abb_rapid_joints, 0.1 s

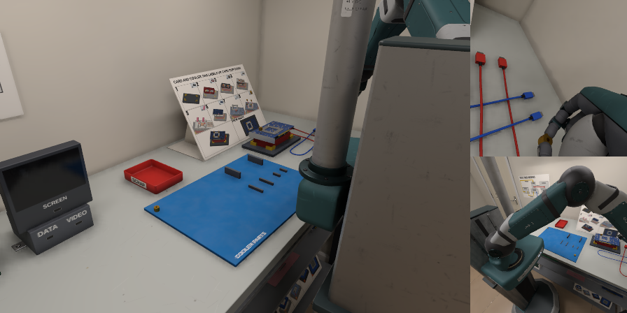R joints -30 52 82 9 0, 647 356 102, 0 0 -100, 86 50 0, 2, tips 18 34 106, 19 57 108, 6 45 63. Torso joints 715. Base. Camera -512 47 478, 75 50 -43, 56 -83 2
MoveAbsJ [-30.0,51.9,81.9,9.2,-0.2], vmax, fine, tool0;
g_MoveTo 2.2;
Set_thumb [18.3,33.7,106.2];
Set_index [19.1,57.2,108.2];
Set_middle [6.2,44.6,63.2];
Set_torso [714.5];
Set_base [0.0,0.0,0.0];

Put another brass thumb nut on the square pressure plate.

MoveAbsJ [-30.1,51.8,82.0,9.1,-0.2], vmax, fine, tool0;
g_MoveTo 0.0;
Set_thumb [18.5,36.8,104.8];
Set_index [19.6,53.1,106.1];
Set_base [-0.6,0.0,4.8];
